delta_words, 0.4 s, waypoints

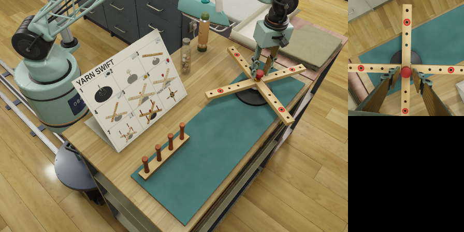R 384 840 912, 0 100 0, -97 0 -25, 48. Base. Camera 995, 0 79 62, 100 0 0

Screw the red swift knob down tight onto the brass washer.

R right 0 ccw 37 B499500500
